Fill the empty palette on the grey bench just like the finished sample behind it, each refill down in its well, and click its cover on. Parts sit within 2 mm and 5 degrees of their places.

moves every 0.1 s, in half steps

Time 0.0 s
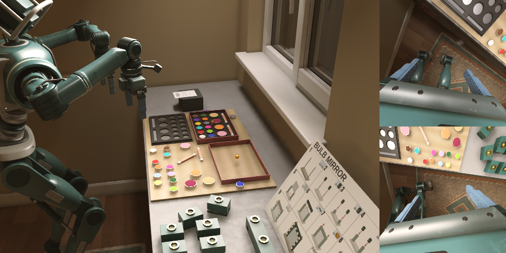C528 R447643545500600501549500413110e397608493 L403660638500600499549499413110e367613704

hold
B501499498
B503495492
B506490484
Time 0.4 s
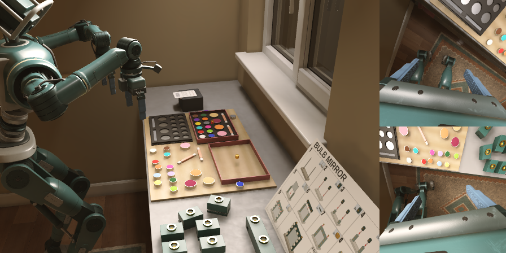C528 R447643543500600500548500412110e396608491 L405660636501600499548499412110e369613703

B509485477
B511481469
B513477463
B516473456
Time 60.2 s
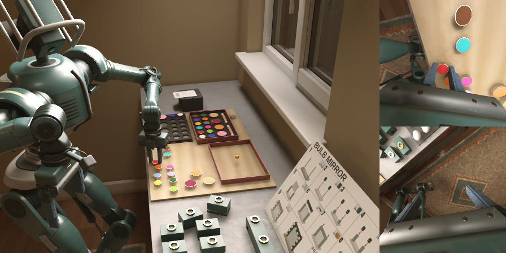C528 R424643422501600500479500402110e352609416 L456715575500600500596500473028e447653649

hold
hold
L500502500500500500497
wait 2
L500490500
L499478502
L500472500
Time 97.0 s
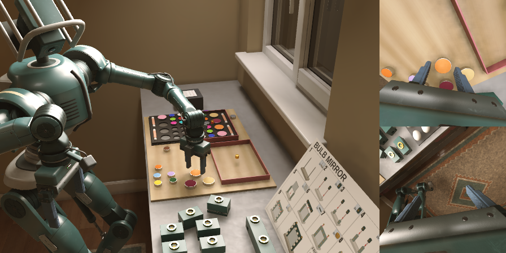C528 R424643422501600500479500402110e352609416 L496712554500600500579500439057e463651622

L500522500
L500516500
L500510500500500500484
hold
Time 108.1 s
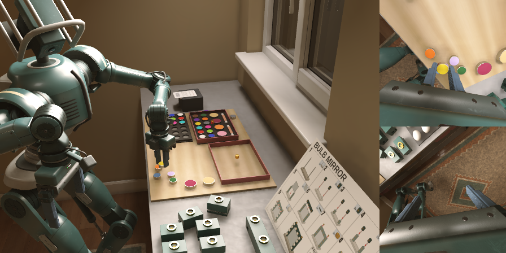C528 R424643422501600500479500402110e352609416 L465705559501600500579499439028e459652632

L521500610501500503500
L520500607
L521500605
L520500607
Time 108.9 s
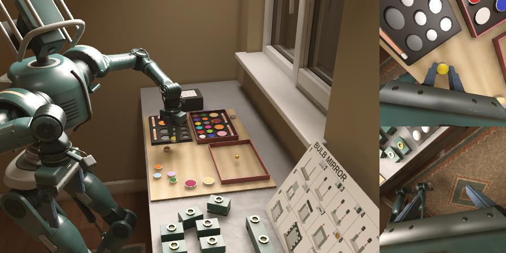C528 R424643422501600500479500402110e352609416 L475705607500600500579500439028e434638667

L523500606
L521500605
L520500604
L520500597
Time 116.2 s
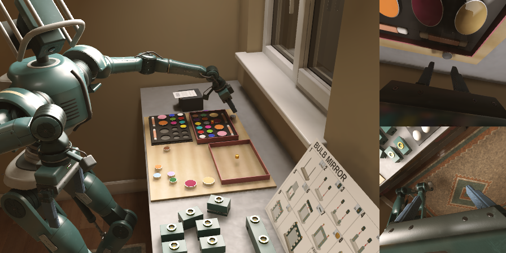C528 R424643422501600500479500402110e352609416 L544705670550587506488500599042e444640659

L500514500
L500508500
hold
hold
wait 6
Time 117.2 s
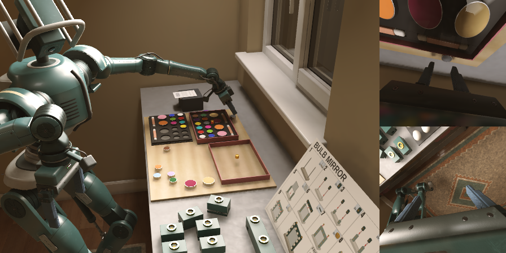C528 R424643422501600500479500402110e352609416 L544707670550587506487500599042e444641658

L499504504
L499508509
L498514506
L499520504
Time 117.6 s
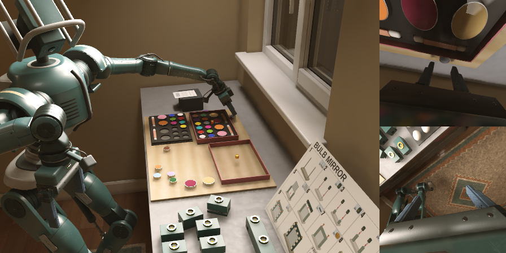C528 R424643422501600500479500402110e352609416 L543709671550587506487500599042e444641658

L501526503
L500526500
L500518500
L499510502500500500484
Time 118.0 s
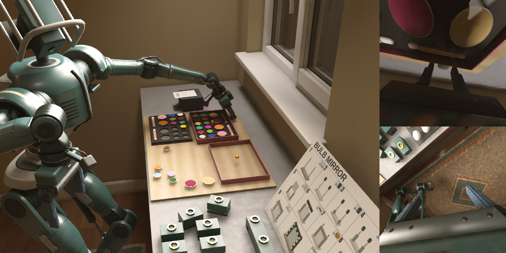C528 R424643422501600500479500402110e352609416 L544713672550587506487500599041e445644656

hold
L501502498
L501502498
hold
hold
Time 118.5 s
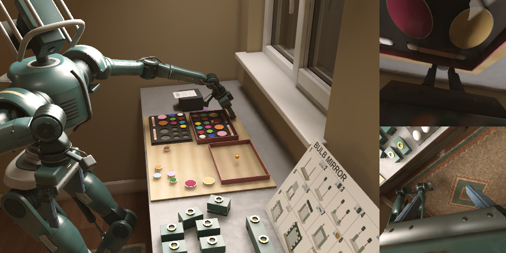C528 R424643422501600500479500402110e352609416 L544714672550587506487500599027e445644656

L500484500
L500466500
L499454502
L496458499
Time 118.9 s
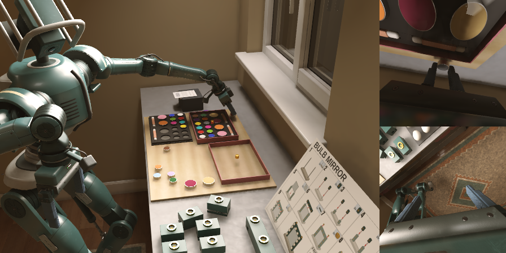C528 R424643422501600500479500402110e352609416 L543708671550587506487500599027e444641658

L475474491500508500500
L449490479500516500500
L426498470500522500500
L413500464499526502500
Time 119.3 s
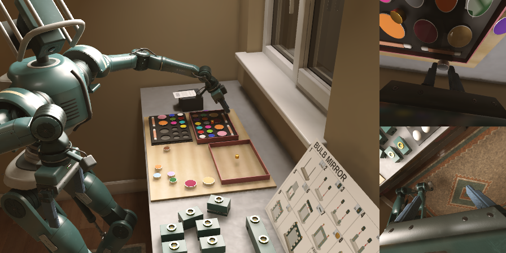C528 R424643422500600500479500402110e352609416 L534704667550586502498500600027e433637667

L408500461499530502500
L408500461498530499500
L407500460498528499500
L408500461499528502500
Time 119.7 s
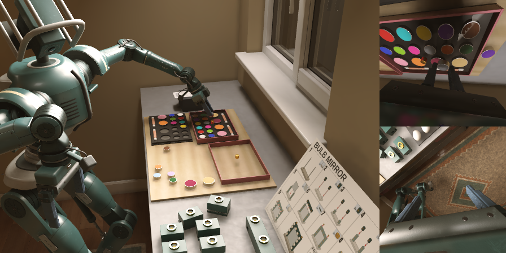C528 R424643422500600500479500402110e352609416 L513704659550586491519499598027e417628676

L408500461499530502500
L407502460497530501500
L407500460497528501500e446462510
Re499494502 L410500462499528502500
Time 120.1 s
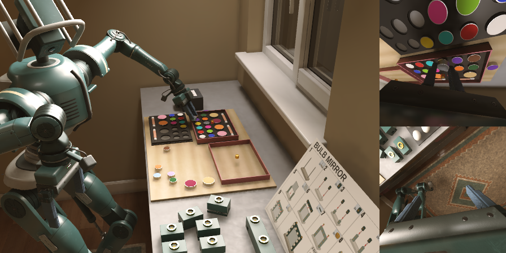C528 R424643422501600500479500402110e352609416 L493704651546587480539500592027e405618679

L415500465500530500500
L423502468500528500500
L438500474499524502500
L454502479499520502500
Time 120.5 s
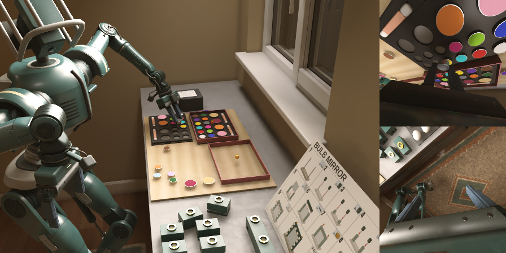C528 R424643422500600500479500402110e352608416 L476704644541587472557500582027e397611679

L476508489
L492514497
L500514500
L502508501
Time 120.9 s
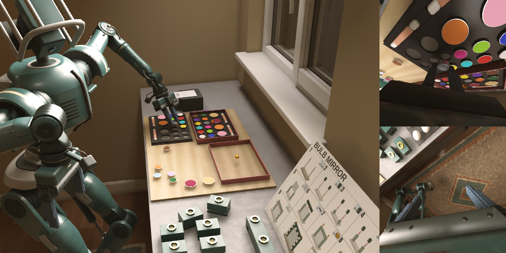C528 R424643422500600500479500402110e352609416 L473706643539587470561500579027e397611679

hold
L500502500
hold
hold
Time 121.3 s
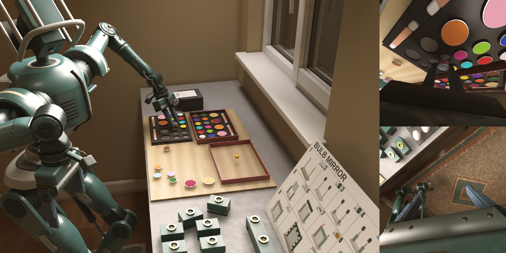C528 R424643422501600500479500402110e352609416 L473707643539587470561500579027e397611679

hold
L500506500
L499514502
L499516502
L500514500
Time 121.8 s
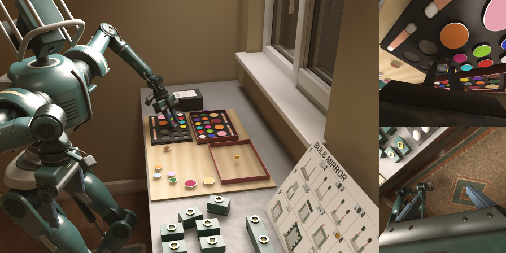C528 R424643422501600500479500402110e352609416 L473709643539587470561500579027e398612679

L500512500
L500510500
L502508501
L500508500
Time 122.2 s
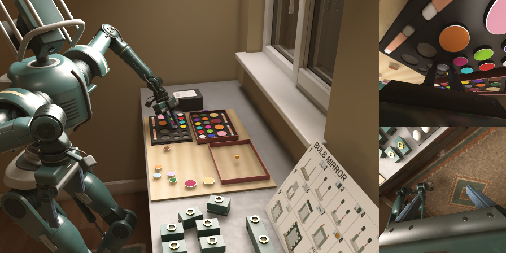C528 R424643422501600500479500402110e352609416 L473711643539587470561500579028e399613679

hold
hold
L500500500500500500509
L500498500
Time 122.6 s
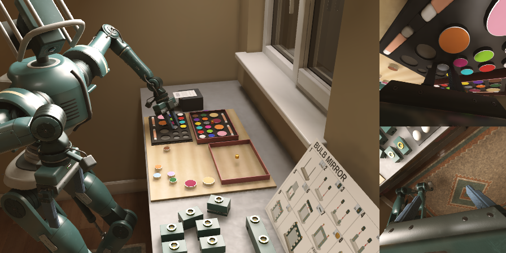C528 R424643422501600500479500402110e352609416 L473712643540587470561500579031e400614679

hold
L500494500
L500482500
L502470497500500500520
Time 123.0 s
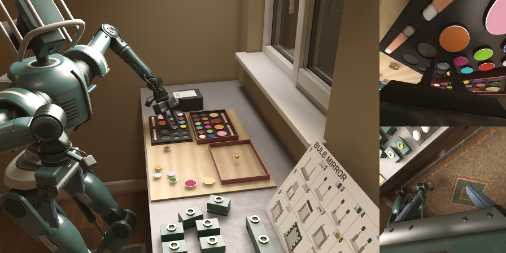C528 R424643422500600500479500402110e352609416 L473710643539587470561500579037e398613679

L507472476503500502500
L509482451506500506500e514512500
L511490426506500509500e528530502
L516494410508500510500
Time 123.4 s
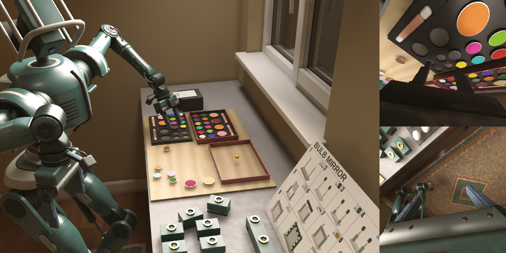C528 R424643422500600500479500402110e352609416 L475706633536589472561500579057e401615679

L520498405508500510500
L520500405508500510500
L518500404508500510500
L516502403508500510500
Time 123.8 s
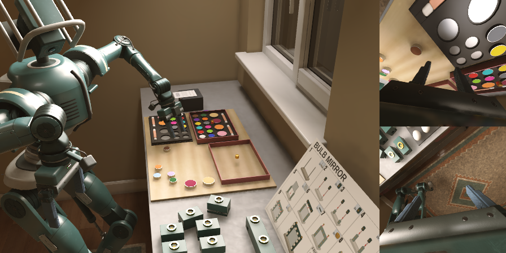C528 R424643422500600500479500402110e352609416 L479705611529593478561500579057e417627676

L518502404508500510500
L518500404508498510500
L516500403509500511500e594548435
L517500406509500511500e589538427
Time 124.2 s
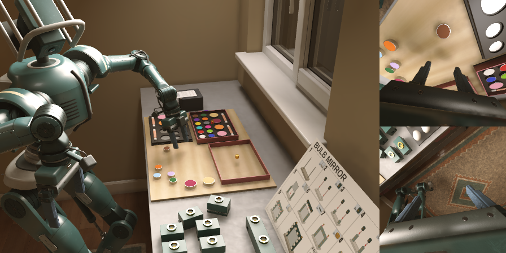C528 R424643422501600500479500402110e352609416 L482706590521596484561500579057e436640665

L516502403508500510500e581540417
L515502405508500510500e574536410
L517500406508500510500
L516500403508500510500
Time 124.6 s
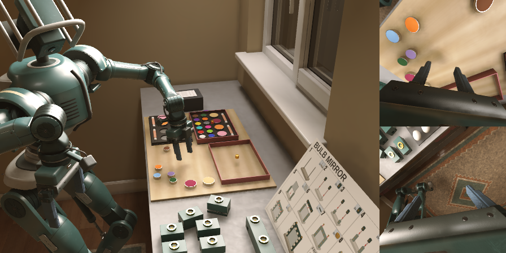C528 R424643422501600500479500402110e352609416 L486706569513599490561500579057e453648645

L516502403508500510500
L518500404508500510500
L515500412508500510500
L512500420506500509500
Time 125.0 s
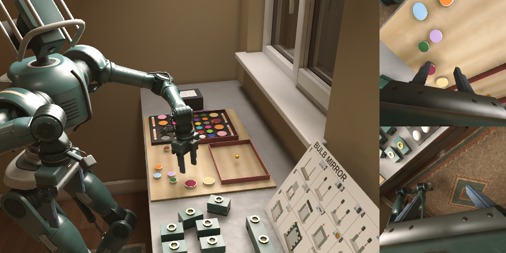C528 R424643422501600500479500402110e352609416 L490706548505600497561500579057e463650621

L510500437504500508500
L509500453504500505500
L504508476502500504500
L500514493
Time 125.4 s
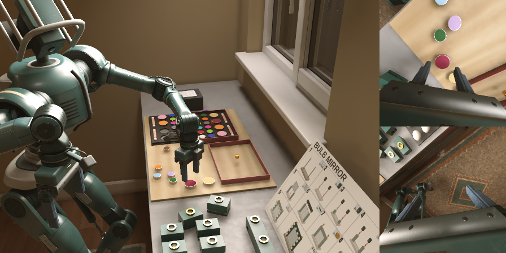C528 R424643422500600500479500402110e352609416 L491707537500600500561500579057e465650608

L500514500
L500508500
L500504500
hold
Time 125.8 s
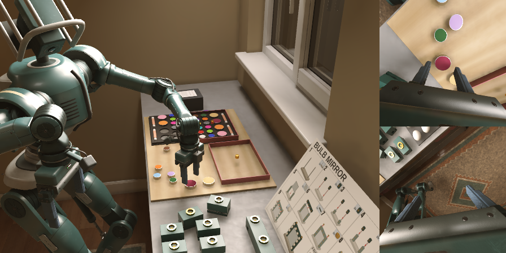C528 R424643422500600500479500402110e352609416 L491709537500600500561500579057e465651608

hold
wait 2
L497512501
L496522502
L497526501
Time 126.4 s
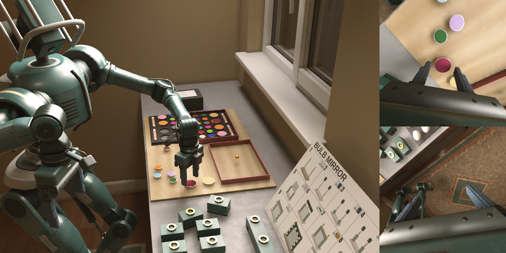C528 R424643422501600500479500402110e352609416 L491711537500600500561500579057e465652608

L500522500
L500516500
L500510500500502500484
hold
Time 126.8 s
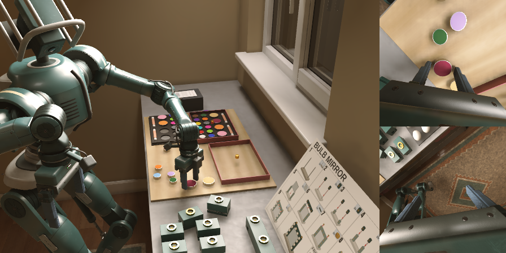C528 R424643422501600500479500402110e352609416 L491715537500600500561500579056e464654608

L500504500
hold
hold
L500490500
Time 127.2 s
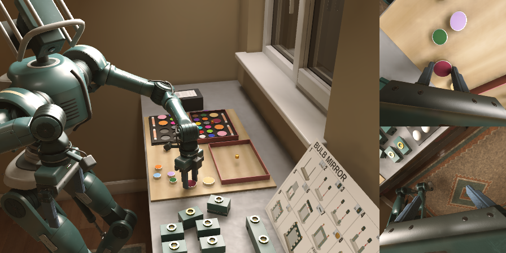C528 R424643422501600500479500402110e352609416 L491715537500600500561500579043e464654608

L500478500
L501470498
L499470504
L492472526
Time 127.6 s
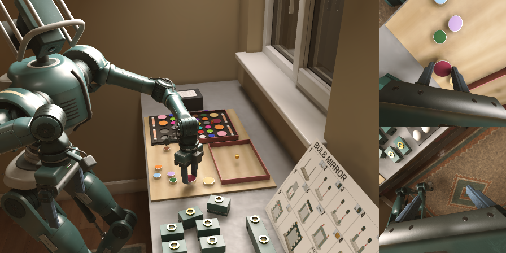C528 R424643422501600500479500402110e352609416 L490709538500600500561500579043e465652608

L486474551
L477480578
L470490596
L469496602
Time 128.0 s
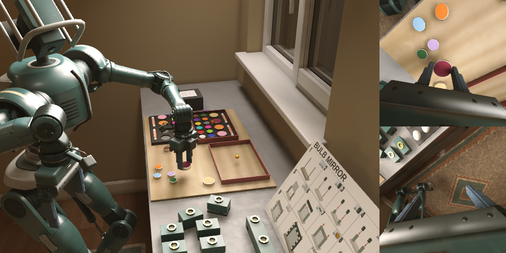C528 R424643422500600500479500402110e352609416 L485705556500600500561500579043e462650625

L469498602
L468500603
L469502604
L469502604
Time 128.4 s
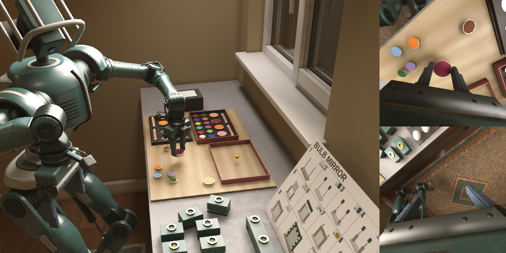C528 R424643422501600500479501402110e352609416 L479705577500600500561500579043e452647647

L469500602
L468500603
L468500603
L468500603
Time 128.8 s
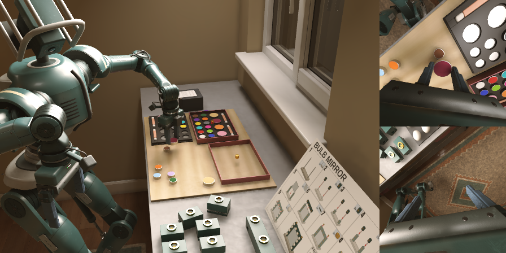C528 R424643422501600500479501402110e352609416 L471705602500600500561500579043e436639665

L469500602
L469500602
L469500602
L470500596
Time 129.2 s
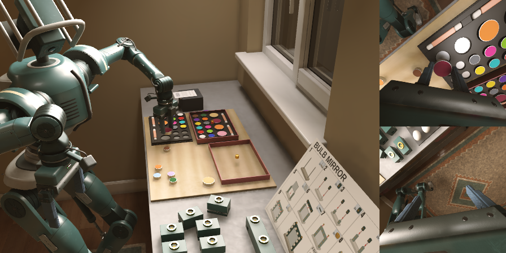C528 R424643422501600500479500402110e352609416 L465705625500600500561500579043e418627676

L475500584
L479500568
L486500551
L493508529
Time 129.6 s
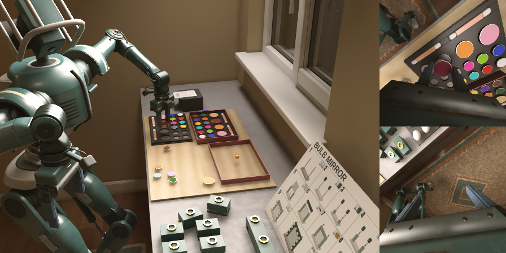C528 R424643422501600500479500402110e352609416 L461705639500600500561500579043e406618679

L498514511
L500514500
hold
L501504498
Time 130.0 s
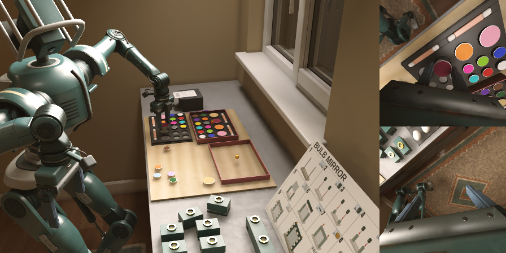C528 R424643422501600500479500402110e352609416 L461708639500600500561500579043e406619679

hold
L500500500
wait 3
L498508499
L497514501
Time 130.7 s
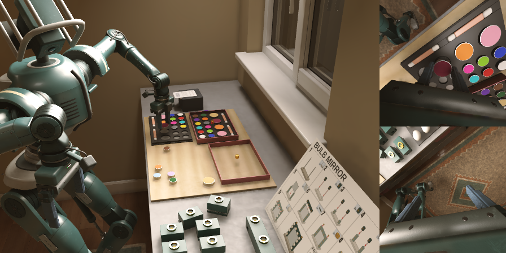C528 R424643422501600500479500402110e352609416 L461709639500600500561500579043e407619679

L499516502
L499514502
L500510500
L500508500
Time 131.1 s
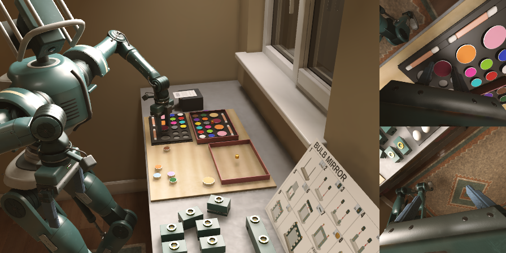C528 R424643422501600500479500402110e352609416 L460711639500600500561500579043e408620679

L500508500
L500506500
L500504500
hold
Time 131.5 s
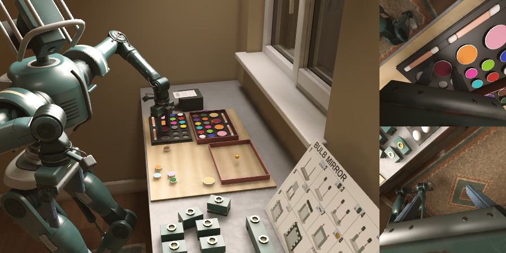C528 R424643422501600500479500402110e352609416 L460713639500600500561500579043e408620679

hold
L500498500500500500509
hold
L500498500
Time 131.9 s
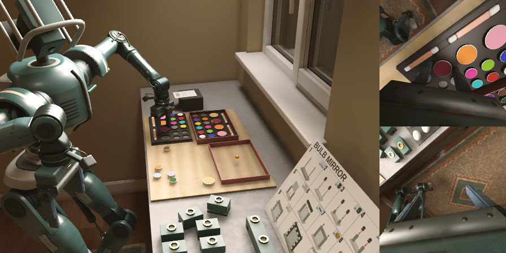C528 R424643422501600500479500402110e352609416 L460713639500600500561500579052e408620679

L500496500
L500484500
L503472502500500500490
L519470518502508504500
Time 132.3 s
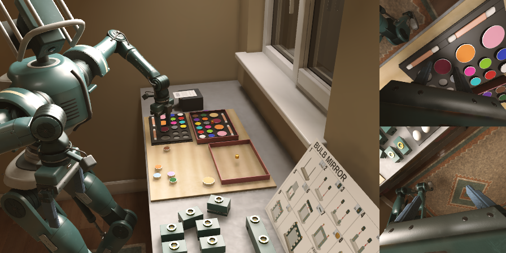C528 R424643422501600500479500402110e352609416 L461709639500600500561500579049e407619679

L540476538504518505500
L557486555506526506500
L570492568507532507500
L575496571507534507500
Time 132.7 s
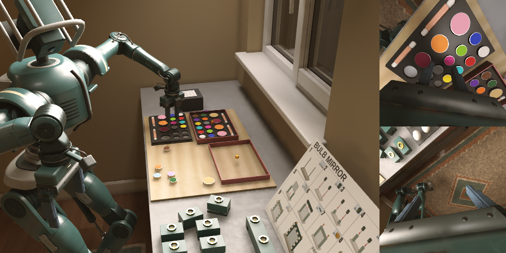C528 R424643422501600500479500402110e352609416 L472706650496600504575500566042e412622678

L576500574507532507500
L576500574508532506500
L578500574509534504500
L578500574509534504500e557524475
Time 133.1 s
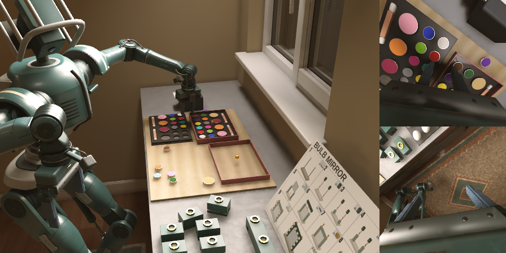C528 R424643422501600500479500402110e352609416 L489705667493599511589501546042e422630674

Re499496502 L578500574511532502500e560522470
L575498571512532501500
L563502564511532502500
L553500550511528502500
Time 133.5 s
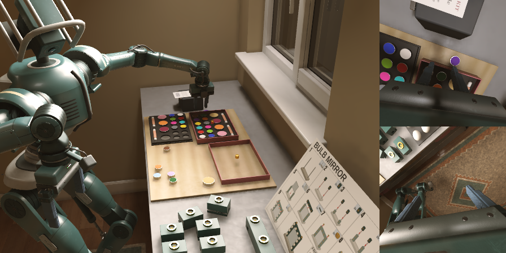C528 R424643422500600500479500402110e352608416 L505705681495598519597501523042e434635667

L541500536509522501500
L523506523506514499500
L508514510
L502514501
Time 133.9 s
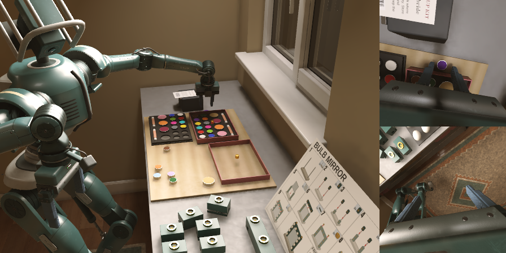C528 R424643422501600500479500402110e352608416 L510707687497597524599500513042e440637663

L501510498
L500504500
hold
hold
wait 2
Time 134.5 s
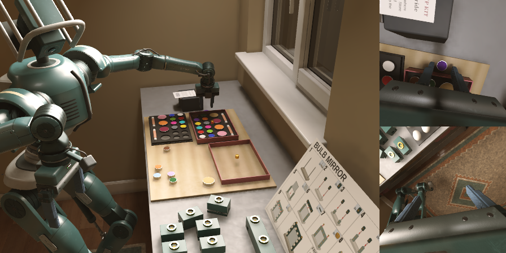C528 R424643422501600500479500402110e352608416 L510708687497597524599500513042e440637663

L498512503
L497522505
L498526503
L499522502
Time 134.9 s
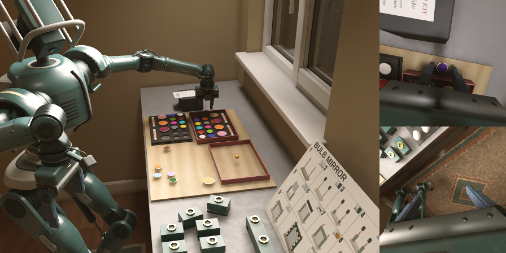C528 R424643422501600500479500402110e352608416 L510712687497597524599500513042e440639662

L501516498
L501508498500500500484
L500504500
hold
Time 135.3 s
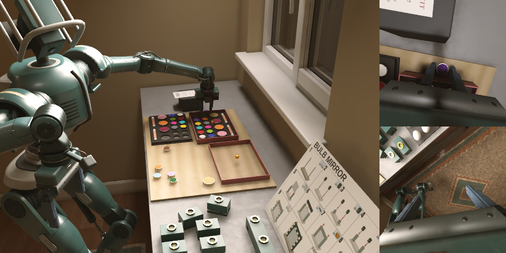C528 R424643422501600500479500402110e352608416 L510714687497597524599500513030e441640661

L500502500
hold
hold
L500502500500500500497
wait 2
L500484500
